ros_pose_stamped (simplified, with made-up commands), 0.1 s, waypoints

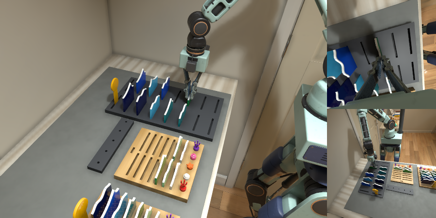R 462 -99 74, 0 0 -100, -100 -1 0, 5. Base. Camera 308 710 688, 23 -72 -65, -94 -34 4
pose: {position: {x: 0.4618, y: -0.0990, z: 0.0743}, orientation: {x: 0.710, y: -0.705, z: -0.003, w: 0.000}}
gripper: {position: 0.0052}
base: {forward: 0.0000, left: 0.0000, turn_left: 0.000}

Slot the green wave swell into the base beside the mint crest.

pose: {position: {x: 0.4617, y: -0.0990, z: 0.0883}, orientation: {x: 0.710, y: -0.704, z: 0.000, w: 0.000}}
gripper: {position: 0.0000}
base: {forward: 0.0000, left: 0.0001, turn_left: 0.000}
